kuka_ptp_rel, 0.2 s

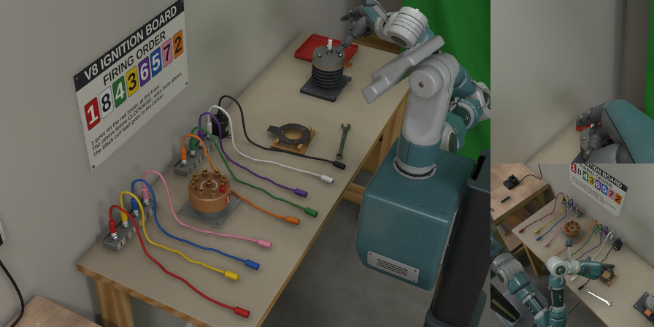R joints -21 72 74 137 55 -101 91, 373 -441 377, 71 5 -70, 30 -92 24, 72, tips 15 -12 123, 15 105 124, 6 44 75, -10 40 67, -22 39 60. Torso joints 674. Base. Camera -128 1003 1209, 36 -68 -64, -88 -48 0

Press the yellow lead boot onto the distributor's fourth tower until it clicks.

PTP_REL {A1 4.49, A2 -2.44, A3 -6.74, A4 -2.71, A5 3.03, A6 1.44, A7 -5.80}
GRIP(71.7)
